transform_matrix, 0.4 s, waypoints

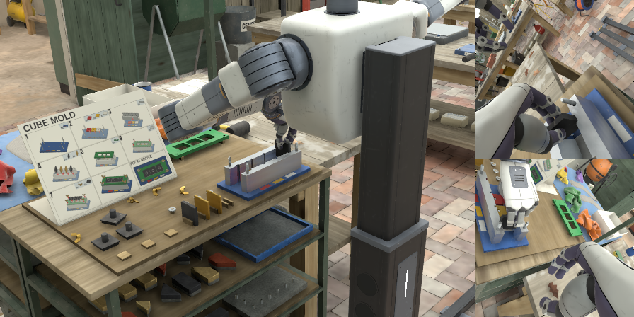R 396 -378 202, 0 0 -100, 74 67 0, 36, tips 15 22 124, 24 72 125, 6 73 125, -10 40 66, -21 39 60. L 412 -172 104, 24 0 -97, -2 100 0, 6, tips 15 -38 125, 24 -58 125, 7 -58 125, -10 -42 56, -22 -41 51. Base. Camera -837 1092 861, 69 -59 -41, -67 -75 -4
right matrix: -0.669 0.743 -0.003 0.396 0.743 0.669 0.003 -0.378 0.004 0.000 -1.000 0.202; gripper: 0.036; thumb: 0.015 0.022 0.124; index: 0.024 0.072 0.125; middle: 0.006 0.073 0.125; ring: -0.010 0.040 0.066; little: -0.021 0.039 0.060
left matrix: -0.970 -0.020 0.244 0.412 -0.019 1.000 0.004 -0.172 -0.244 0.000 -0.970 0.104; gripper: 0.006; thumb: 0.015 -0.038 0.125; index: 0.024 -0.058 0.125; middle: 0.007 -0.058 0.125; ring: -0.010 -0.042 0.056; little: -0.022 -0.041 0.051
base: 0.000 0.000 0.000

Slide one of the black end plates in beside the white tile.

left matrix: -0.970 -0.020 0.244 0.411 -0.019 1.000 0.004 -0.173 -0.244 0.000 -0.970 0.093; gripper: 0.000; thumb: 0.016 -0.048 0.122; index: 0.023 -0.052 0.123; middle: 0.006 -0.054 0.123; ring: -0.011 -0.042 0.057; little: -0.021 -0.041 0.051
